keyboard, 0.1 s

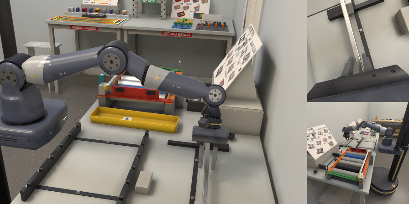R 188 612 863, -7 91 -42, -98 0 18, 28. Base. Camera 666, 1 42 91, 100 -3 0

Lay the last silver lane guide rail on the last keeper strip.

-
